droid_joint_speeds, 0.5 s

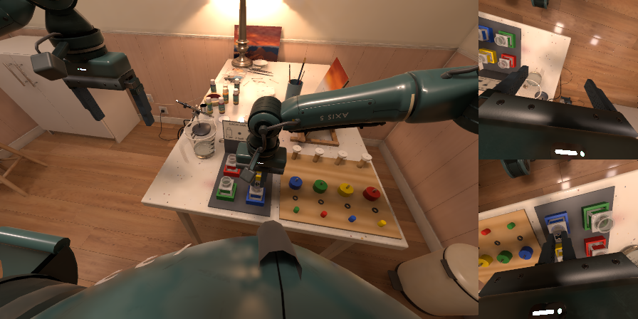R joints 101 12 -109 101 -83 72 -93, 393 8 92, 1 0 -100, 2 100 0, 14. L joints 112 68 -90 112 106 -106 46, 390 314 270, 0 0 -100, 0 100 0, 110. Torso joints 296. Base. Camera 107 13 492, 66 11 -74, 16 -99 0

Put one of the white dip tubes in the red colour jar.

[0.01, 0.00, 0.01, 0.00, 0.01, 0.01, 0.00, 0.82, 0.00, 0.00, 0.00, 0.00, 0.00, 0.00, 0.00, 0.00, 0.000, 0.000, 0.000, 0.000]
